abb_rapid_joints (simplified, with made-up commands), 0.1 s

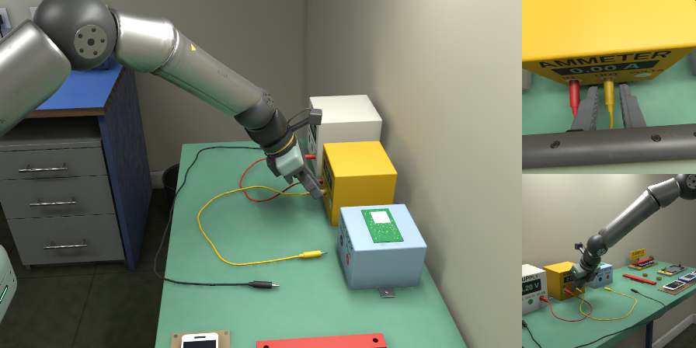R joints -32 55 6 75 -50 30 -106, 675 371 51, 55 1 -84, 0 -100 -1, 24. Torso joints 525. Base. Camera 517 -471 624, 5 84 -53, 100 -7 -1
MoveAbsJ [-32.3,55.2,5.8,75.4,-50.0,30.0,-105.7], v10, fine, tool0;
g_MoveTo 24.1;
Set_torso [525.5];
Set_base [0.0,0.0,0.0];

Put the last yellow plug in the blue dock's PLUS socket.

MoveAbsJ [-32.5,52.4,6.0,78.3,-49.8,30.6,-105.6], v150, fine, tool0;
Set_base [0.2,0.0,0.0];
